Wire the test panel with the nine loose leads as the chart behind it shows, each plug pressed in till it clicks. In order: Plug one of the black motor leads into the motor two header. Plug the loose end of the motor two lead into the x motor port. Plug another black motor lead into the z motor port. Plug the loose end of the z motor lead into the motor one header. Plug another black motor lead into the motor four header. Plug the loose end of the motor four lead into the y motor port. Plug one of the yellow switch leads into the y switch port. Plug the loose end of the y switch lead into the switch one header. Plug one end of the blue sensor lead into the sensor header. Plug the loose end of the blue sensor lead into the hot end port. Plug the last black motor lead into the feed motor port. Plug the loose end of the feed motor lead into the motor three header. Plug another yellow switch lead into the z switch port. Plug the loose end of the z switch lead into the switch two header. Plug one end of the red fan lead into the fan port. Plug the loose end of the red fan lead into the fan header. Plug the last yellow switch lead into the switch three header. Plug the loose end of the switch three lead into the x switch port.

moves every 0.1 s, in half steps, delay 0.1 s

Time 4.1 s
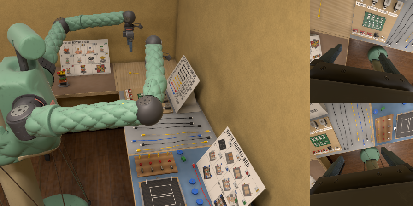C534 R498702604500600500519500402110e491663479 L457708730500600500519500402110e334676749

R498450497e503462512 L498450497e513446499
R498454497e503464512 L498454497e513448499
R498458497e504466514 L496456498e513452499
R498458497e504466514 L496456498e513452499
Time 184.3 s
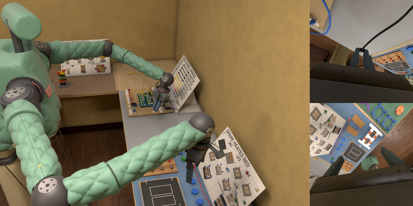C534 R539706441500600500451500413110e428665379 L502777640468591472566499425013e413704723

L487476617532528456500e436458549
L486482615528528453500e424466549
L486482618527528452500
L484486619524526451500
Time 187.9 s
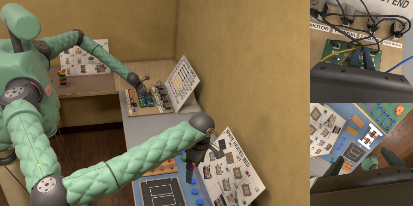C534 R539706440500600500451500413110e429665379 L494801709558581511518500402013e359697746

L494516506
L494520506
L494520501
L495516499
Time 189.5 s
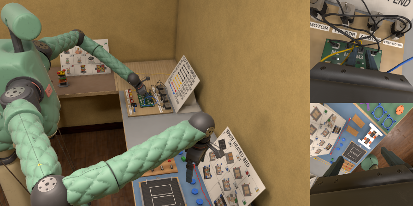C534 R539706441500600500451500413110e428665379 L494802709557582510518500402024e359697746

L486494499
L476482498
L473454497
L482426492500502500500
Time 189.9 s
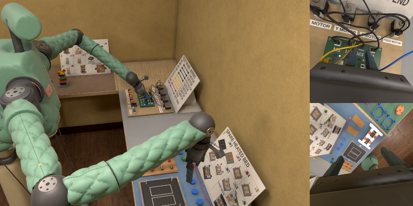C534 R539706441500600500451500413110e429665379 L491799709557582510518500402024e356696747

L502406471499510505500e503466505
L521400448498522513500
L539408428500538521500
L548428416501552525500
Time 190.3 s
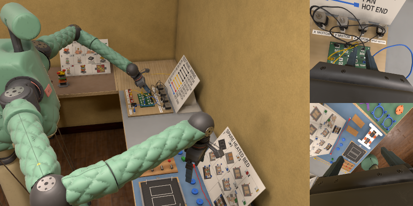C534 R539705441500600500451500413110e428665379 L493781702553585504507500400024e354689748

L554444410503560528500
L551462412507562531500
L547478414511564531500e634498460
L545488418513564530500e643494451
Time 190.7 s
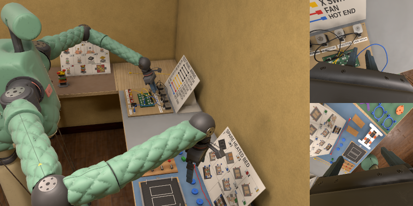C534 R539706441500600500451500413110e429665379 L504771684532594489465501406024e372687745

L547494422517566529500e642500442
L545498427522566526500e642502433
L545500430526568524500e639496425
L545500434528566521500
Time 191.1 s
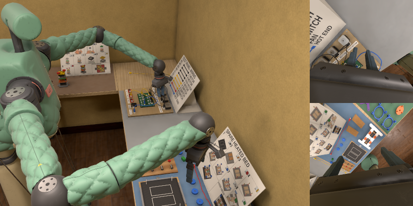C534 R539706441500600500451500413110e428665379 L514770667507599493425500433024e399686735

L546496436531566517500
L547498438532568511500
L548498439533566509500e607486409
L551498440533566504500e600482409
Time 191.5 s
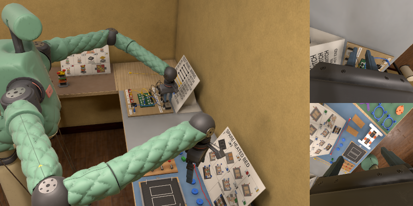C534 R539706440500600500451500413110e428665379 L524771654497599514403500477024e423683719

Re518498510 L554500438535566500500e591486407
L555506440535566496500e580492411
L559508435534568491500e572490414
L559514435532566488500e560496421
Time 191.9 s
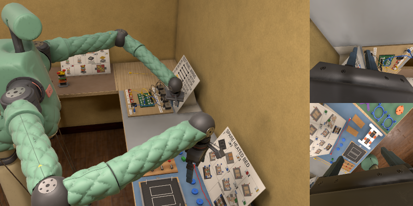C534 R539706440500600500451500413110e428665379 L537772640509592537403500525024e440679703

L562516431529566483500e553500425
L562524429527566479500e548508428
L562534429524566477500e540520435
L565538425523564475500e535526438
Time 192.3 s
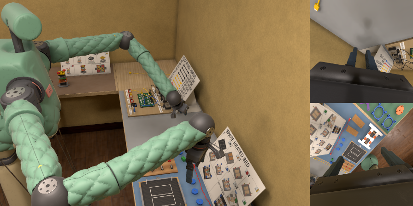C534 R539706441500600500451500413110e428665379 L550777625540580545426500568024e451677689

L564544423517562474500e534536436
L562556415514560473500e530550436
L559556419508554474500e525556439
L551556426506544478500
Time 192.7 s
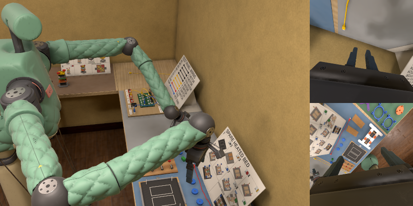C534 R539706440500600500451500413110e428665379 L565787609570565530462499592024e457682678

L540548442503530485500
L529536455499516491500
L516518479
hold
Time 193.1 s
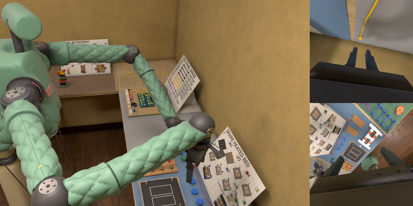C534 R539706441500600500451500413110e428665379 L573796597580557517480499598024e460691668

hold
L497496502
hold
L498498501
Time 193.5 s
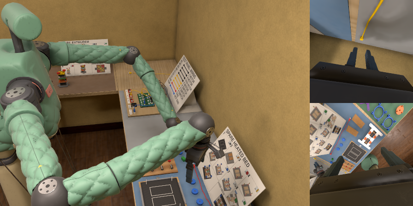C534 R539706441500600500451500413110e428665379 L573797597580557517480500598024e460692668

hold
L498498504
hold
hold
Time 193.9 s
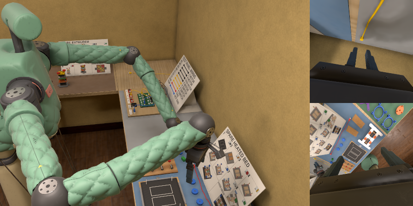C534 R539706440500600500451500413110e428665379 L573797597580557517480500598024e461692667

L497496502
hold
L505502501
L523516503
L537530504
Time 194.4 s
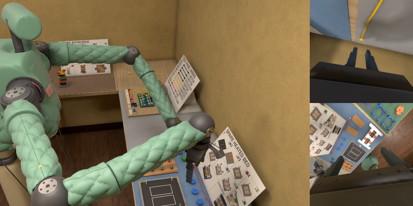C534 R539706441500600500451500413110e428665379 L574797597580557517480500598024e461693667

L542542505499498498500
L536544507
L522538506
L509524504
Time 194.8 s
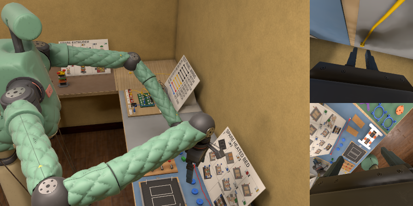C534 R539706440500600500451500413110e428665379 L582806598580557517479500598024e462700660

hold
hold
hold
L497498502500500500475
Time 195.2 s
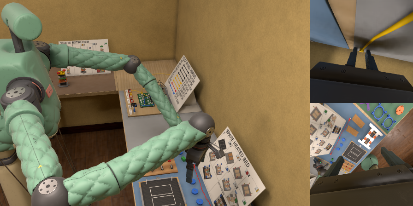C534 R539706441500600500451500413110e428665379 L584809598580557517479500598024e462703658

hold
hold
hold
hold
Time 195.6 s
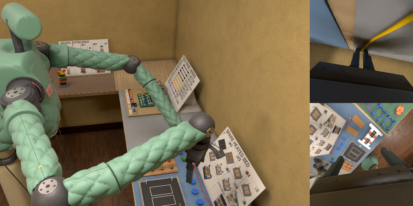C534 R539706441500600500451500413110e428665379 L584809598580557517479500598011e462703658

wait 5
L490468506501498502500e506484494
L480438514501494502500e506460510
L468410528498482508500e506440522
L452398540495470515500e503434528
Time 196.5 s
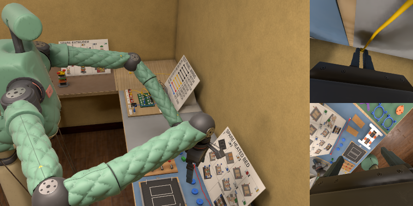C534 R539706441500600500451500413110e428665379 L582803599580557519477500597010e462698661

L442392548491460519500e499434531
L435398555490452522500
L429414560486446524500
L423430566485444525500
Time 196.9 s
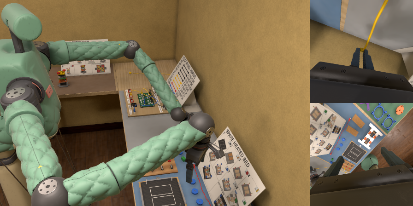C534 R539706441500600500451500413110e428665379 L571783608565568534453501588010e460682672

L421450572481442523500e481488539
L418464574478440522500e475498545
L416478575474438520500e474508546
L416484577471436517500
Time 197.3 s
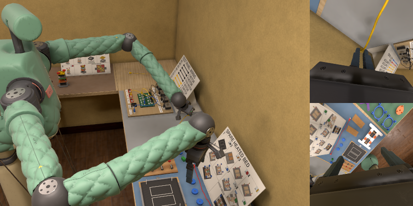C534 R539706441500600500451500413110e428665379 L555772622536582545421501562010e454677683

L417492576469436514500
L419494575469436511500
L420494577467436508500e442528571
L419494575467436503500e430524578
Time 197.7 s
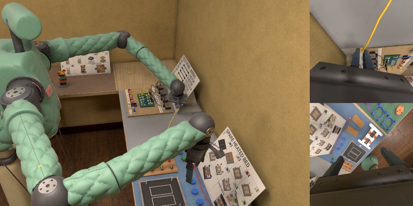C534 R539706441500600500451500413110e428665379 L539770637509593536402501521010e443679699

L419494575467436499500e419524583
Re520498511 L420492577467436496500e406522585
L420492577468436493500e395522585
L419494575468436489500e389522579
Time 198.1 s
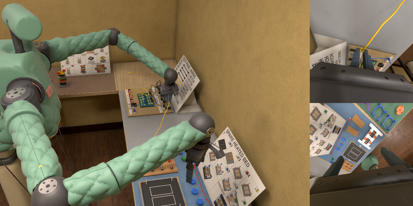C534 R539706441500600500451500413110e428665379 L522769652498599515403501475010e424683719

L418496574470438485500e378520576
L418494574474440483500e372512571
L416494575476440479500e368504564
L416496575478442478500
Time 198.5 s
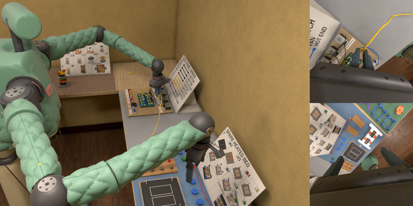C534 R539706441500600500451500413110e428664379 L505768668506600494424501435010e396685736

L415494576481442476500
L414496574485444474500
L409504574488444475500
L406512576489446474500
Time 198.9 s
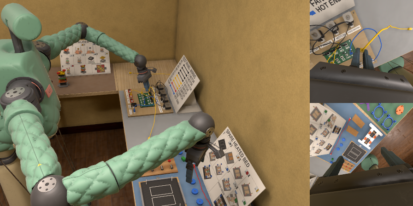C534 R539706441500600500451500413110e428665379 L488767683528595488458501409010e364684748

L408526573494450474500
L408542568496452474500
L413566561498454478500
L424582549500458479500
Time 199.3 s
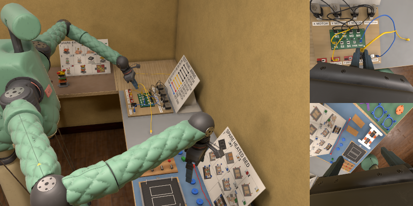C534 R539706441500600500451500413110e429665379 L468773698548588498495500400010e334680750

L443590533501470486500
L462588522502484492500
L481574511
L493552504501498497500e531516501
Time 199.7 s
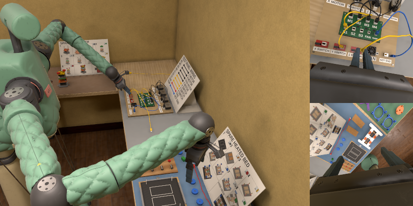C534 R539706441500600500451500413110e429665379 L456791706557582509517500401010e327682750

L497526502
hold
hold
hold
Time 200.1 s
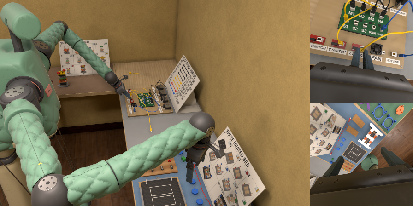C534 R539706441500600500451500413110e429665379 L455799707558581510518500402010e330683750

hold
hold
L500498500
L502498499
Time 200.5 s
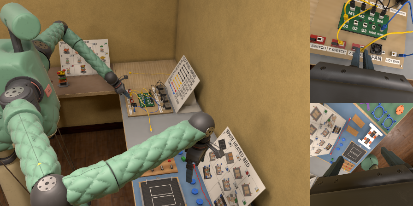C534 R539706441500600500451500413110e429665379 L455798707557581510518500402010e330683750

hold
hold
hold
L509504499499500503500
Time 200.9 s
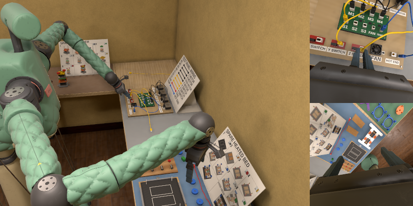C534 R539706441500600500451500413110e429665379 L456798707557581510518500402010e330683750

L518510499499498503500
L513512499
L504514500
L497514499
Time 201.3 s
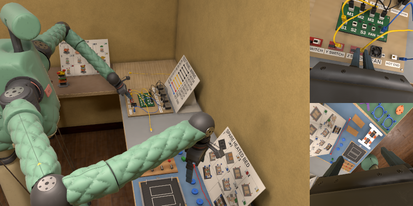C534 R539706441500600500451500413110e429665379 L458800707556582510518500402010e334685750

L496512500
L494510506
L493512509
L496512500
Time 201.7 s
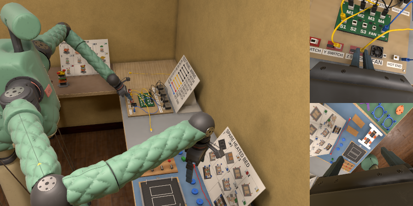C534 R539706441500600500451500413110e429665379 L458802707557581510518500402010e334686750

L498514492
L496516498
L494516506
L493520504
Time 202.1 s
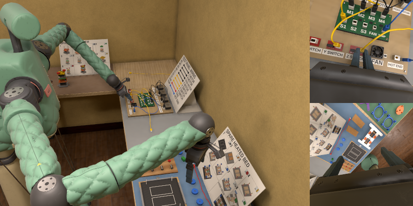C534 R539706441500600500451500413110e429665379 L458803707557581512519501402010e335687750

L493518500
hold
hold
L495506499
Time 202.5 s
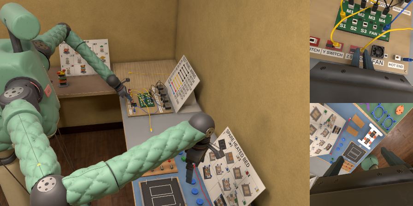C534 R539706440500600500451500413110e429665379 L458804707558581511519500402010e335687750

L497498499
L497496499
hold
hold
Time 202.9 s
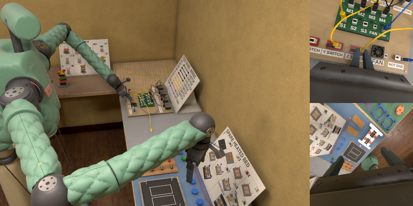C534 R539706441500600500451500413110e429665379 L459804707556582511518500402010e335687750

hold
L496496498500500500511
hold
hold
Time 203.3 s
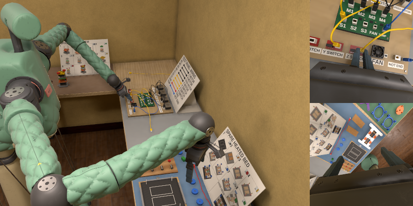C534 R539706441500600500451500413110e429665379 L458804707556582511518500402010e335687750

hold
L496496500
L486492499
L476482498
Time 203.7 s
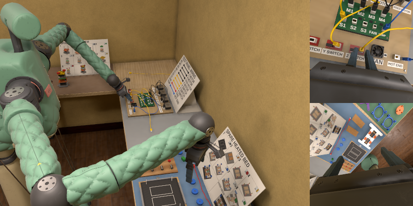C534 R539706441500600500451500413110e429665379 L458803707556582511518500402021e335687750

L475452496
L482420492
L494400482498490508500
L510392469495480519500
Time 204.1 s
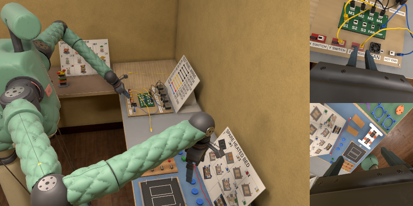C534 R539706441500600500451500413110e429665379 L454794706556582511518500402021e328682750

L524402451490468534500
L532424440485460541500
L540448426479454547500e637526496
L541470423476452546500e648528487
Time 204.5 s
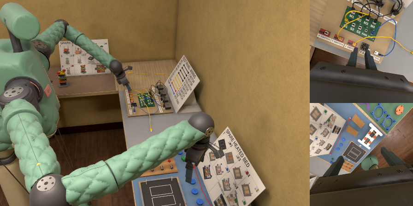C534 R539706440500600500451500413110e429665379 L458774697535592514539499408021e336682750

L544482416471450545500e647528481
L539492417467448543500e630526477
L539498417462450538500
L541502416457450534500
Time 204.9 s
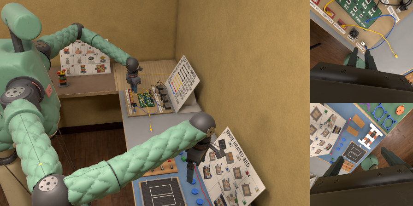C534 R539706441500600500451500413110e429665379 L467771680501600500569500428021e363686747

L544512416455448531500
L546520420453448527500
L547530419450448522500
L548538421449450516500
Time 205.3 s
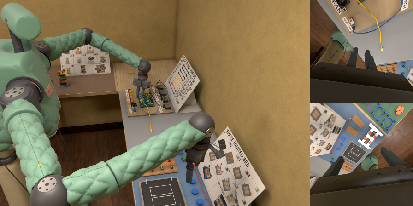C534 R539706440500600500451500413110e428665379 L477773662484593466591501458021e378694742

L549548422448450510500e527564475
L551558428449452504500
L548564432454456501500
L544568441462462499500
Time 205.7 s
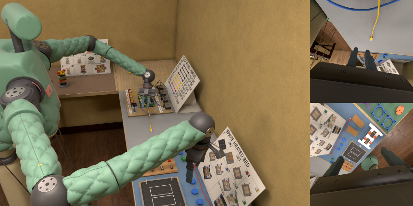C534 R539706441500600500451500413110e428665379 L488783646494573431600501492021e382706738

L535562454475474496500
L523550468486486496500
L511528484
L501508495
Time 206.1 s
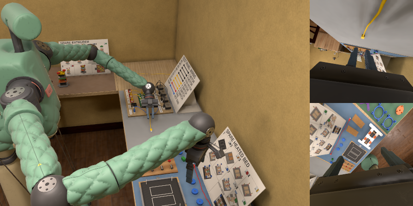C534 R539706441500600500451500413110e428665379 L496795636509558419599501511021e384720733

hold
hold
hold
hold
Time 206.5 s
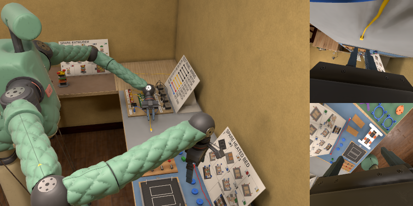C534 R539706441500600500451500413110e428665379 L496797635509557419599501512021e384721732

hold
L497498502
hold
L497498502
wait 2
L498512485
L498526469
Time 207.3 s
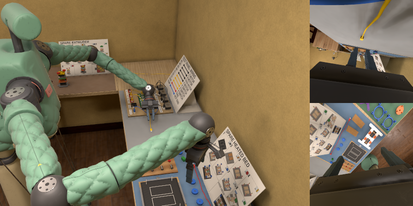C534 R539706441500600500451500413110e428665379 L496797635509557419599501512021e384721732

L498542457
L500546461501498497500e529530474
L498544469
L498532485
